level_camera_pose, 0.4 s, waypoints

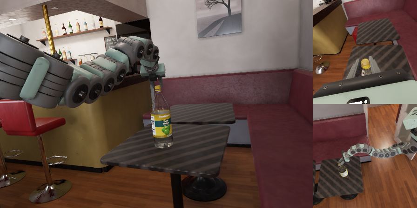R -5 110 1076, 12 64 76, 99 0 -15, 30. Base. Camera 1173, -2 19 98, 99 10 0
R499527519512564576599500485030 B500500500

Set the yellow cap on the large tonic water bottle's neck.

R499528519546565561580500440000 B500499500
